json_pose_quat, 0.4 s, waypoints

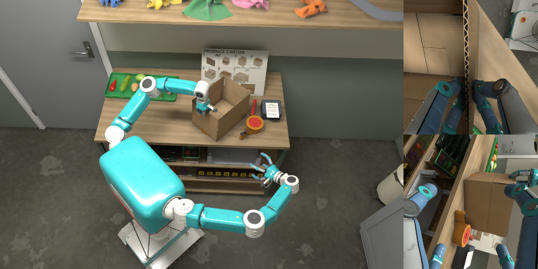R 520 -319 166, -1 93 -37, 69 28 67, 110, tips 0 -62 123, 62 0 123, 0 62 123, -62 0 124. L 520 101 210, 10 0 -100, -64 -77 -6, 2, tips 0 8 121, 8 0 123, 0 -7 122, -9 0 123. Base. Camera -206 -681 1642, 36 40 -84, 74 -67 0
{"right": {"position": [0.520, -0.319, 0.166], "rotation": [0.215, -0.306, -0.769, -0.518], "gripper": 0.110, "thumb": [0.000, -0.062, 0.123], "index": [0.062, 0.000, 0.123], "middle": [0.000, 0.062, 0.123], "ring": [-0.062, 0.000, 0.124]}, "left": {"position": [0.520, 0.101, 0.210], "rotation": [0.018, -0.939, 0.340, -0.045], "gripper": 0.002, "thumb": [0.000, 0.008, 0.121], "index": [0.008, 0.000, 0.123], "middle": [0.000, -0.007, 0.122], "ring": [-0.009, 0.000, 0.123]}, "base": [0.000, 0.000, 0.000]}

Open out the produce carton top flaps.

{"right": {"gripper": 0.111}, "left": {"position": [0.460, 0.196, 0.211], "rotation": [0.010, -0.869, 0.492, -0.050], "gripper": 0.000, "thumb": [0.000, -0.004, 0.114], "index": [-0.016, 0.000, 0.106], "middle": [0.000, 0.015, 0.106], "ring": [0.015, 0.000, 0.107]}}
